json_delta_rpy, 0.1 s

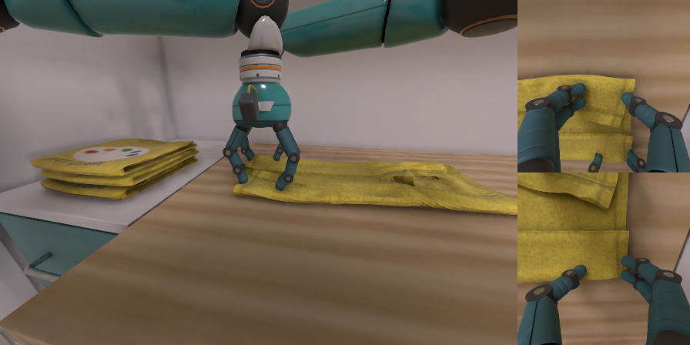R 609 -12 30, -1 3 -100, 12 99 3, 49, tips 0 -34 145, 12 32 146, -12 32 146. L 463 -6 30, -1 -2 -100, 25 97 -2, 51, tips 0 35 146, 12 -34 147, -12 -34 147. Base. Head 0 22. Camera 186 0 151, 93 0 -38, 0 -100 0

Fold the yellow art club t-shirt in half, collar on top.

{"right": {"position": {"x": -0.1, "y": 0.6, "z": -2.8}}, "left": {"position": {"x": 0.0, "y": 0.5, "z": -3.6}}}
